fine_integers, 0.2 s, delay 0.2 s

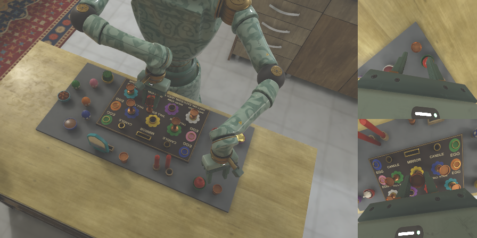R 498 77 160, 27 -1 -96, -1 -100 1, 34. L 652 407 111, 20 17 -96, 65 -76 0, 50. Base. Camera 1069 330 1096, -50 -12 -86, -37 92 9
49828,7681,15972,31063,-107,4272,3441,65247,40745,11090,-28384,-10484,-3805,5006,0,0,0

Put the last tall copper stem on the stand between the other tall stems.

49356,8850,11835,31098,-79,4285,3117,66816,42781,8252,-27877,-11425,-3832,5006,-1,7,-2
